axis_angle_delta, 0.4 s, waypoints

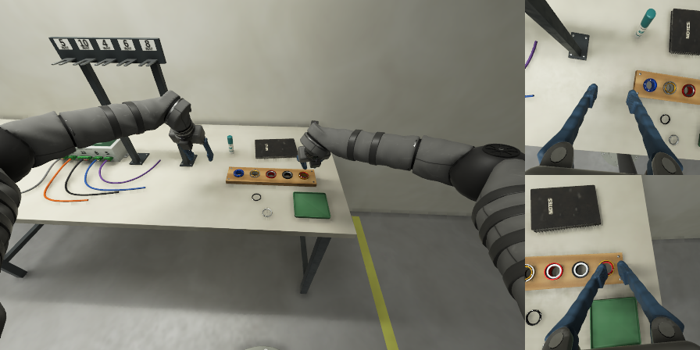R 734 -139 901, 56 -9 -82, 8 -98 16, 21. L 705 282 945, 38 0 -93, 0 -100 0, 60. Camera 102 6 1431, 72 5 -69, 7 -100 0

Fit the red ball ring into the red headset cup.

right position: 2.2 0.0 -3.9; rotation: -0.23 -0.95 0.19 3.8
left position: 0.0 0.0 0.0; rotation: -0.80 -0.20 -0.57 0.1
